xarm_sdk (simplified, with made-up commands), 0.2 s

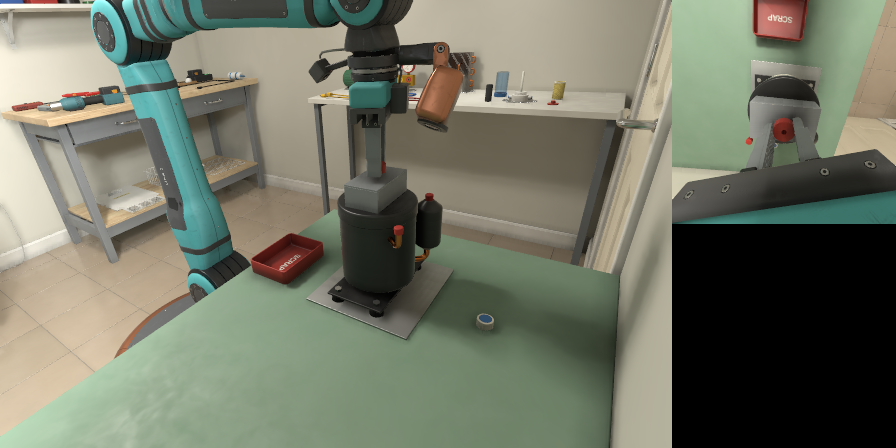R 492 -163 220, 0 0 -100, 4 100 0, 26. Camera 572 -703 407, -24 86 -46, 97 23 -7
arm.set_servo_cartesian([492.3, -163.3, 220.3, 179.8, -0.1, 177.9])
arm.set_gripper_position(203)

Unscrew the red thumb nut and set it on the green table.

arm.set_servo_cartesian([493.3, -163.6, 222.2, 180.2, 0.1, 212.6])
arm.set_gripper_position(157)
